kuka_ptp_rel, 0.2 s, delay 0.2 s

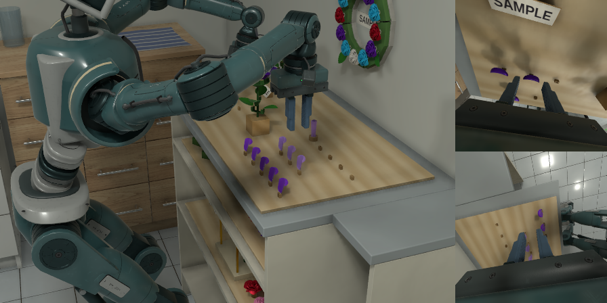R joints 141 63 -126 104 -67 95 128, 412 -342 181, 1 0 -100, -100 5 -1, 23. L joints 112 31 -122 75 122 -89 32, 501 220 64, -27 1 -96, -5 -100 0, 46. Torso joints 312. Base. Camera -158 -1390 713, 32 83 -45, 93 -37 -2

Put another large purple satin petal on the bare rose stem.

L: PTP_REL {A1 -0.96, A2 0.13, A3 0.03, A4 0.01, A5 -0.38, A6 0.80, A7 -0.11}
